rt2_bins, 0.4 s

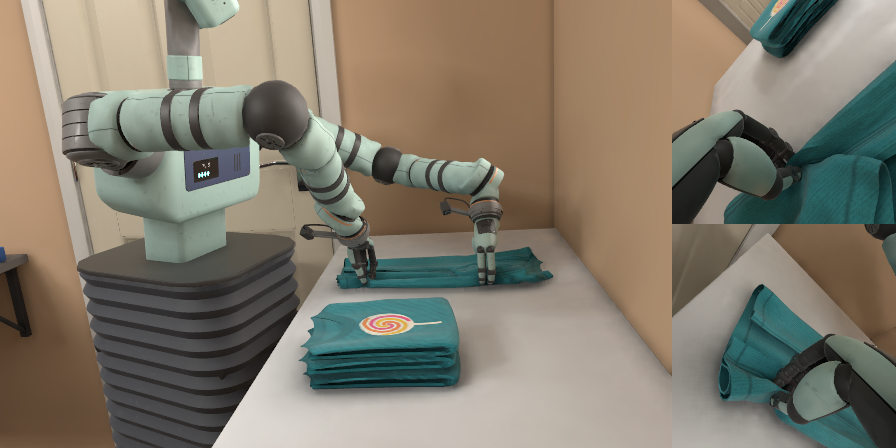R 318 141 17, 0 1 -100, -3 100 0, 0, tips 9 35 102, 17 45 104, 3 48 104. L 548 209 16, 0 0 -100, -38 92 0, 0, tips 14 -34 103, 18 -47 104, 4 -48 105. Base. Camera 821 -804 391, -49 84 -23, 87 49 -9

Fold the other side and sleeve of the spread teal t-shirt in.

0 136 104 128 127 129 128 255 128 128 128 128 128 128 128 128 128 137 105 128 128 128 128 255 128 128 128 128 128 128 128 128 128 128 128 128
